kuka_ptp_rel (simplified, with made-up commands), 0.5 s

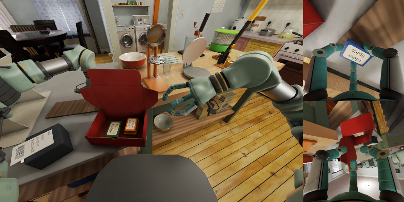R joints 79 52 -51 131 -96 77 109, 384 -70 1020, 11 77 -62, -66 52 54, 39, tips 0 -28 147, 24 14 147, -24 14 147. L joints 102 43 -98 83 -115 110 92, 558 287 892, -2 -3 -100, 2 100 -3, 57, tips 0 37 146, 31 -18 146, -31 -18 146. Torso joints 243. Base. Head 0 42. Camera 110 0 1285, 74 0 -67, 0 -100 0

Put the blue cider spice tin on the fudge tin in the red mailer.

R: PTP_REL {A1 0.00, A2 -0.05, A3 -0.05, A4 -0.10, A5 -0.02, A6 0.02, A7 -0.06}
R: GRIP(39.6)
L: PTP_REL {A1 8.13, A2 9.16, A3 -1.39, A4 6.09, A5 -4.63, A6 0.12, A7 -7.47}
L: GRIP(42.2)
